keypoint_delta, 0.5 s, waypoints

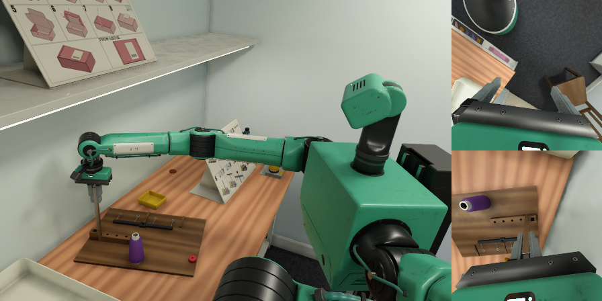R -401 685 956, 0 100 1, -100 0 1, 12. L 43 455 193, 0 100 0, 8 0 -100, 110. Base. Camera 881, 4 43 90, 100 -8 0

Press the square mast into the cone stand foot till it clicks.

R520427507490500501513500501 L500500500 B500500500
